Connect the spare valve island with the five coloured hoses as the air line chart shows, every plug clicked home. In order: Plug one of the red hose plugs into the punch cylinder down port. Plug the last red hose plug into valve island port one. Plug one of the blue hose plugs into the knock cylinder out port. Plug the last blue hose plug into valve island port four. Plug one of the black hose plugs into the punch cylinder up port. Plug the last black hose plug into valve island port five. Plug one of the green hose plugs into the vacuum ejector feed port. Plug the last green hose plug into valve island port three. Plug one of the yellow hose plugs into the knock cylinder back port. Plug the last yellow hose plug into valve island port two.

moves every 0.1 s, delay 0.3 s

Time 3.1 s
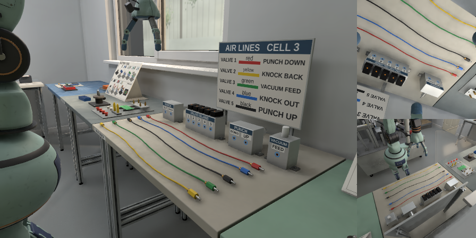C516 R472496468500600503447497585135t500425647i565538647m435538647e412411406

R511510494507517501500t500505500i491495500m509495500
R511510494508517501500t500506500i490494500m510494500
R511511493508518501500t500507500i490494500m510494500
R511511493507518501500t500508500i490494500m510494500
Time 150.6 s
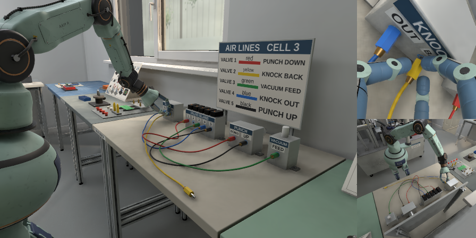C516 R482574542568570523563461433022t500482642i513508646m485519647e425465471

Ri503499501m502499500
Ri502499500
Ri502500499
Ri501500498
R500500500500499500500i501501498
R498501495503494498500i501502499
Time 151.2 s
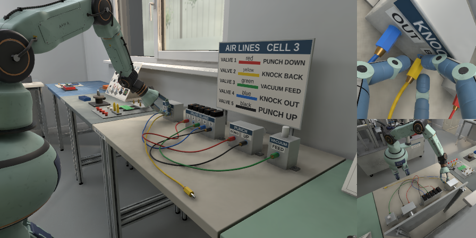C516 R482574542568570523563461433020t500483645i514507647m488518648e425465471

R495502489507488496500i501503500
R494503486508486496500t500499501i500501502m498498500
R493504488507486497500m495495499
R495503494505491498500t500499501i499499501m495495499
R498501498m495496499
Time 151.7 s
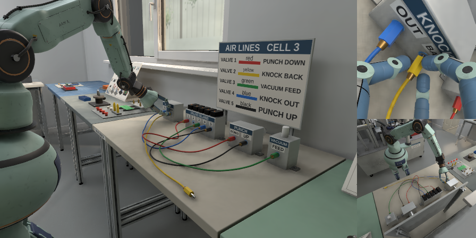C516 R481574540568566533568462437020t500483645i514508645m489517648e426462469

R500500500500499500500t500499500
R500500500m498498500
Rm499499500
Rt500509500m508494500
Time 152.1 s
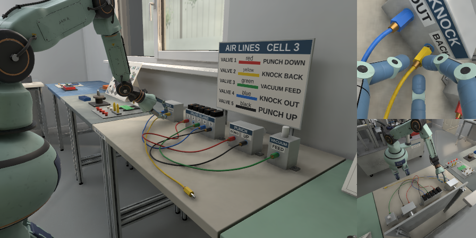C516 R479575537564561546574464444020t500482646i514508647m484512647e428460467

Rt500511500m510494500
Rm510494499
Rm506496499
Rm504497499
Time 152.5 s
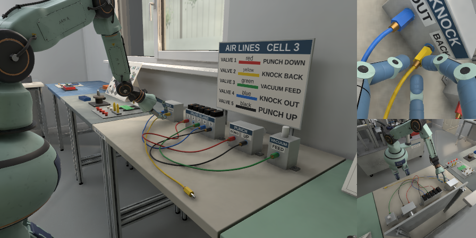C516 R479575537564561546575464444016t500485647i514508647m485509647e428460467

Rt500503500m507495498
Rt500505499m510494496
Rt500507498m512493495
Rt500508497m513492493
Rt500508496m514491491
Rt500508495
Rt500509494m513492491
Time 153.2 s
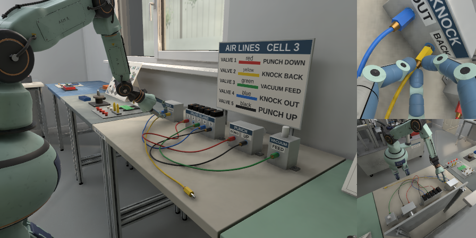C516 R479575537564562546575464444007t500491648i514508647m491505648e428460467

Rt500508493
hold
R502499501
R503499502
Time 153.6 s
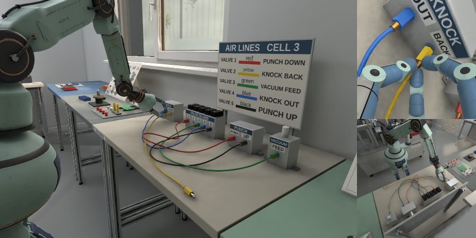C516 R479575537564562546575464444006t500492647i514508647m492505647e428460467

R505499503
R506499504t500502501m501500500
R507499505t500503502m502501500
R508499506t500504503m503501500
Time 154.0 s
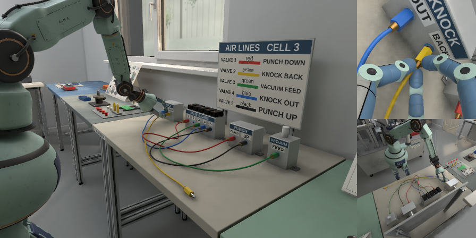C516 R479575537564562546575464445007t500491645i514508647m492504646e428460467

R509500506t500508501m508501499
R508501505t500510498m513498496
R510500506t500512494m516494494
R512500507
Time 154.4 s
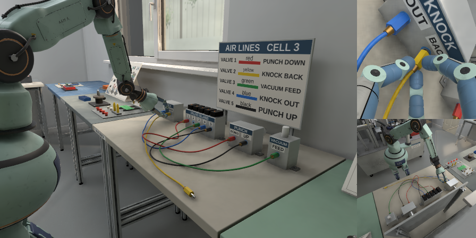C516 R480574538564562546575464445010t500489650i514508647m489507649e429460467

hold
R509499505t500502494m504492495
Rt500499495m502491495
Rt500500495m502490495
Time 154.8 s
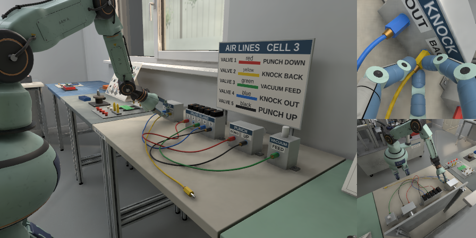C516 R481575539563562546575464445009t500491649i514508647m491508649e429461467

Rt500508493m507491493
R504500504t500514494m511492493
R501500502t500519495m515494493
R497499499
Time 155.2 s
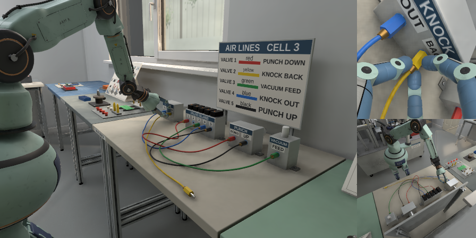C516 R482575539564562546575464445012t500485646i514508647m488503647e430461467

R495499497
R495500496
R496500496
hold
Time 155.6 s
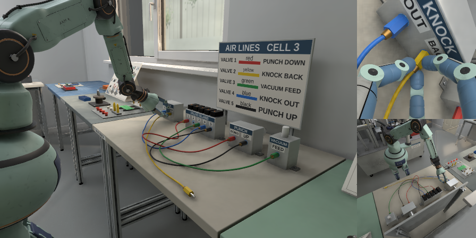C516 R481575539564562546575464445009t500491647i514508647m490507648e430461467

hold
R497500497t500509495i498498500m499496499
Rt500487499i503501500m491501498
Rt500485499m489501498
R496499496t500484499m489500498
